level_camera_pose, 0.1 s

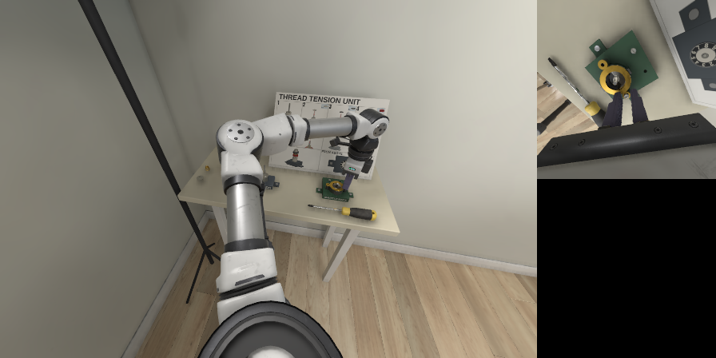R 276 442 460, 0 100 0, 54 0 84, 16. Base. Head 1 42. Camera 495, 0 67 74, 100 0 0
R569611365500600500554500584016 B500500500 E500500

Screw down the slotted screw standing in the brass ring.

R569610365500600500509500600016
